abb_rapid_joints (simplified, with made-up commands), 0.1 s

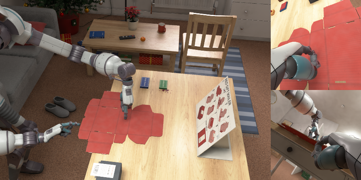R joints -3 20 -19 114 28 13 -21, 490 -77 691, 77 29 -57, 54 20 82, 0, tips 44 96 117, 40 136 149, 7 50 80. L joints 75 24 -45 79 57 -87 -28, 794 102 810, -14 27 -95, -41 86 31, 0, tips 44 -96 117, 41 -135 150, 7 -50 80. Torso joints 450. Base. Camera 1028 -1320 2161, -9 76 -64, 99 13 2
T_ROB_R: MoveAbsJ [-3.1,19.9,-19.3,113.7,28.4,13.3,-21.3], v10, fine, tool0;
T_ROB_R: g_MoveTo 0.0;
T_ROB_R: Set_thumb [44.5,95.6,117.4];
T_ROB_R: Set_index [40.1,135.8,149.4];
T_ROB_R: Set_middle [7.5,50.1,80.1];
T_ROB_L: MoveAbsJ [75.4,23.6,-45.2,79.1,57.3,-86.7,-27.8], v10, fine, tool0;
T_ROB_L: g_MoveTo 0.0;
T_ROB_L: Set_thumb [44.2,-95.6,117.4];
T_ROB_L: Set_index [40.6,-135.2,149.8];
T_ROB_L: Set_middle [7.5,-50.2,80.2];
Set_torso [450.1];
Set_base [0.0,0.0,0.0];

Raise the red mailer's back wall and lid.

T_ROB_R: MoveAbsJ [0.4,18.9,-20.6,110.8,28.4,12.7,-21.5], v200, fine, tool0;
T_ROB_R: Set_thumb [44.6,96.0,118.0];
T_ROB_R: Set_index [40.0,135.5,150.3];
T_ROB_R: Set_middle [7.4,50.2,80.1];
T_ROB_L: MoveAbsJ [74.9,23.3,-45.5,78.1,56.8,-85.7,-28.3], v60, fine, tool0;
T_ROB_L: Set_thumb [44.7,-96.2,117.1];
T_ROB_L: Set_index [40.3,-135.8,149.6];
T_ROB_L: Set_middle [7.4,-50.4,79.9];
Set_base [-0.2,0.2,0.0];
